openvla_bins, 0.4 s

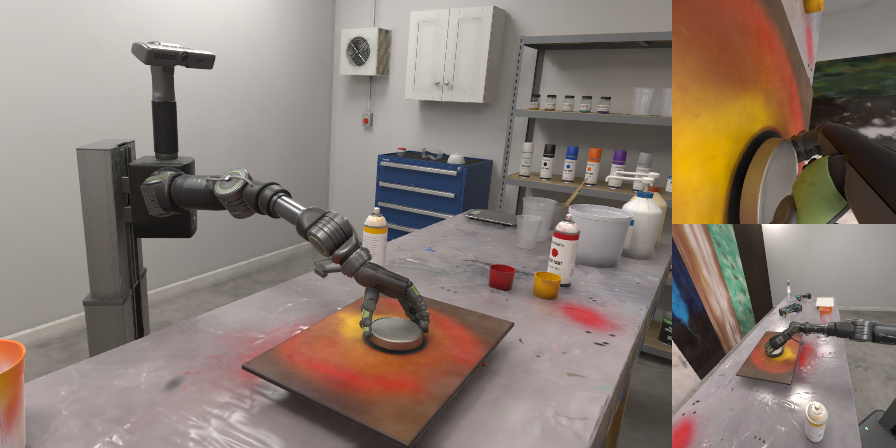R 112 192 909, 13 92 -37, 95 -2 30, 83, tips 16 -7 111, 25 103 109, 7 101 114, -11 93 111, -28 91 94. Camera 496, 4 -97 -26

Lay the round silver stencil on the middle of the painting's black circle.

128 131 128 128 128 128 237 128 125 128 128 132 127 128 129 128 128 128 128 128 128 128
